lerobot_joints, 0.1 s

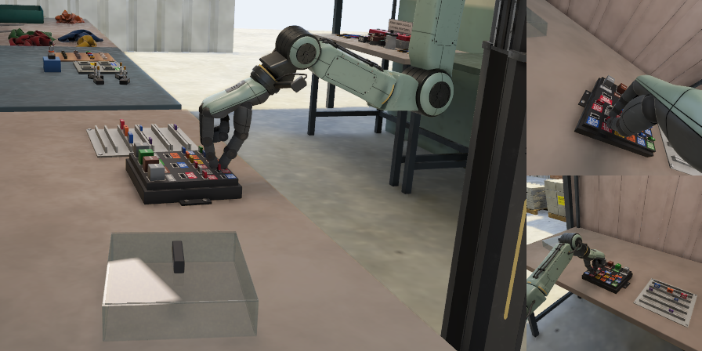R joints -28 -3 116 -12 -71 18, 521 210 912, 10 4 -99, 98 17 10, 0, tips 19 48 148, 22 65 150, 8 54 76, -14 52 68. Torso joints 726. Base. Camera 464 1461 1269, -2 -96 -29, -100 1 6
{"j1.pos": -28.0, "j2.pos": -3.5, "j3.pos": 115.9, "j4.pos": -11.9, "j5.pos": -71.2, "j6.pos": 17.8, "grip.pos": 0, "thumb_x.pos": 19.3, "thumb_y.pos": 47.9, "thumb_z.pos": 147.8, "index_x.pos": 22.0, "index_y.pos": 65.4, "index_z.pos": 149.9, "middle_x.pos": 7.9, "middle_y.pos": 53.9, "middle_z.pos": 76.1, "ring_x.pos": -13.6, "ring_y.pos": 51.5, "ring_z.pos": 67.6, "t1.pos": 725.6, "forward.pos": 0.0, "left.pos": 0.0, "turn_left.pos": 0.0}

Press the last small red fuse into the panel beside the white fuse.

{"j1.pos": -27.6, "j2.pos": -2.4, "j3.pos": 114.3, "j4.pos": -11.0, "j5.pos": -73.2, "j6.pos": 17.2, "grip.pos": 0, "thumb_x.pos": 23.4, "thumb_y.pos": 74.7, "thumb_z.pos": 135.9, "index_x.pos": 27.0, "index_y.pos": 37.6, "index_z.pos": 135.9, "middle_x.pos": 7.9, "middle_y.pos": 53.8, "middle_z.pos": 76.0, "ring_x.pos": -13.6, "ring_y.pos": 51.8, "ring_z.pos": 67.6, "t1.pos": 725.2, "forward.pos": 0.0, "left.pos": 0.0, "turn_left.pos": 0.0}
